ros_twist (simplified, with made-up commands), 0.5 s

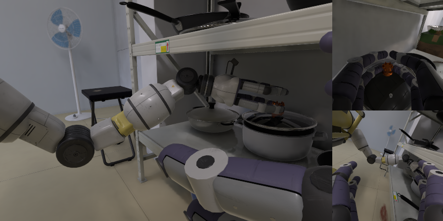R 489 -364 295, 22 97 -7, 91 -18 37, 202, tips 29 -117 235, 29 116 235, -29 116 235, -29 -116 235. L 1043 -164 199, 57 -80 -19, -81 -59 1, 3, tips 29 17 230, 29 -12 228, -29 -29 234, -29 29 234. Camera 285 -424 352, 63 73 -26, 75 -66 -3

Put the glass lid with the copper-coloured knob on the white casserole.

right_twist: {linear: {x: 0.000, y: 0.000, z: 0.000}, angular: {x: 0.00, y: 0.00, z: 0.00}}
right_gripper: {position: 0.202}
right_thumb: {thumb_x: 0.000, thumb_y: 0.000, thumb_z: 0.000}
right_index: {index_x: 0.000, index_y: 0.000, index_z: 0.000}
right_middle: {middle_x: 0.000, middle_y: 0.000, middle_z: 0.000}
right_ring: {ring_x: 0.000, ring_y: 0.000, ring_z: 0.000}
left_twist: {linear: {x: 0.008, y: -0.002, z: -0.041}, angular: {x: 0.00, y: -0.01, z: -0.01}}
left_gripper: {position: 0.003}
left_thumb: {thumb_x: 0.000, thumb_y: 0.000, thumb_z: 0.000}
left_index: {index_x: 0.000, index_y: 0.000, index_z: 0.000}
left_middle: {middle_x: 0.000, middle_y: 0.000, middle_z: 0.000}
left_ring: {ring_x: 0.000, ring_y: 0.000, ring_z: 0.000}
